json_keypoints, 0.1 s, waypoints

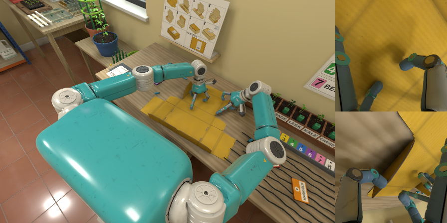R 629 -158 50, 7 51 -86, 11 85 52, 31, tips 0 -18 106, 97 0 108, 0 27 111, -96 0 109. L 603 -16 9, 1 -23 -97, 0 -97 23, 42, tips 0 26 111, 95 0 109, 0 -29 112, -97 0 108. Base. Camera -51 -229 733, 51 34 -79, 59 -81 3
{"right": {"points": [620.5, -219.0, 152.8, 625.9, -179.2, 36.8, 631.4, -135.8, 63.2], "thumb": [0.0, -17.9, 105.6], "index": [96.6, 0.0, 108.2], "middle": [0.0, 26.6, 111.2], "ring": [-95.9, 0.0, 108.6]}, "left": {"points": [602.7, 11.6, 126.1, 603.3, -46.1, 16.4, 603.4, 14.4, 2.2], "thumb": [0.0, 26.5, 111.3], "index": [95.4, 0.0, 109.3], "middle": [0.0, -29.1, 111.7], "ring": [-96.6, 0.0, 108.1]}, "base": [0.0, 0.0, 0.000]}

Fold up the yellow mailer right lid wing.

{"right": {"points": [621.1, -184.1, 154.7, 625.5, -146.4, 36.8, 631.6, -95.2, 69.2], "thumb": [0.0, -28.7, 113.9], "index": [96.4, 0.0, 108.1], "middle": [0.0, 27.2, 111.3], "ring": [-96.2, 0.0, 108.3]}, "left": {"points": [603.3, 10.6, 116.3, 602.8, -50.4, 8.1, 602.9, 12.3, -7.9], "thumb": [0.0, 26.9, 111.8], "index": [96.5, 0.0, 108.4], "middle": [0.0, -30.9, 116.6], "ring": [-97.1, 0.0, 107.8]}}
